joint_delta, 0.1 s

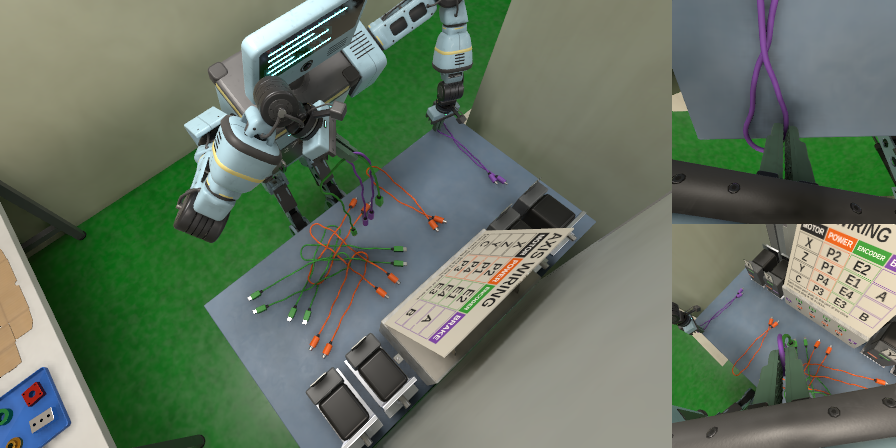R joints 139 31 -57 97 105 -96 27, 434 -80 546, 40 47 -79, 77 -64 0, 6. L joints -3 126 -30 124 96 -29 13, 267 497 21, -8 2 -100, -26 -97 0, 5. Torso joints 441. Base. Camera 807 -381 1198, -37 23 -90, 64 76 -7

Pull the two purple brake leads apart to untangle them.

R501500500500500499502495 L500500500500500500500495
